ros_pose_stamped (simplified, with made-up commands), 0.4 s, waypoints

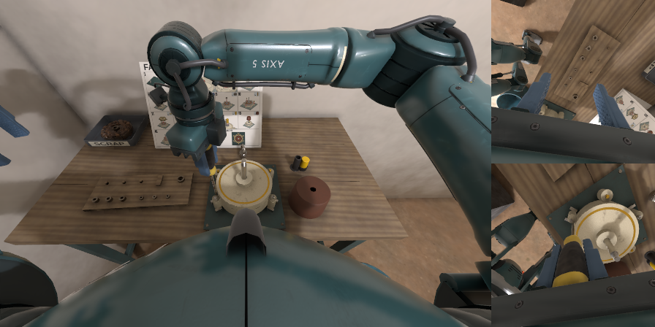R 348 81 204, -2 -1 -100, 95 -32 -1, 29. L 312 390 298, 1 0 -100, 94 34 1, 62. Base. Head 0 50. Camera 107 0 493, 64 0 -77, 0 -100 0
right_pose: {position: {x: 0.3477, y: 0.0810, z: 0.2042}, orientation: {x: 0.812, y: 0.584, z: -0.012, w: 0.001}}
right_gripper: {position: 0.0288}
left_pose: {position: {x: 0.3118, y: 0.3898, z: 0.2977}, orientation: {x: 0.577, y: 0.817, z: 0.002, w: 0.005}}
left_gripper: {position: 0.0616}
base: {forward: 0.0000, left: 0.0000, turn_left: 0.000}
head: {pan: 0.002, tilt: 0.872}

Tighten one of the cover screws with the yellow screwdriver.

right_pose: {position: {x: 0.3459, y: 0.0828, z: 0.2012}, orientation: {x: 0.813, y: 0.583, z: -0.010, w: 0.000}}
right_gripper: {position: 0.0004}
left_pose: {position: {x: 0.3114, y: 0.3895, z: 0.2981}, orientation: {x: 0.576, y: 0.817, z: 0.003, w: 0.005}}
